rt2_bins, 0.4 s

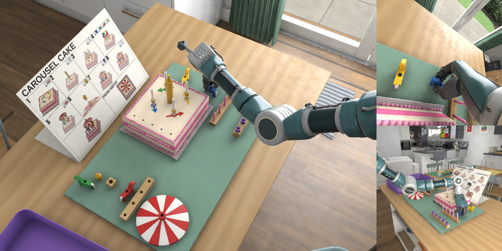R 362 -660 39, 16 11 -98, -80 -57 -19, 9, tips 15 34 124, 24 58 125, 7 59 126, -10 40 60, -21 39 54. Base. Camera 595 235 1143, -10 -56 -82, -99 17 0

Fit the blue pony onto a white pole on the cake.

0 128 128 168 128 128 128 255 129 129 128 128 127 128 128 128 128 129 129 126 128 129 127 128 128 128
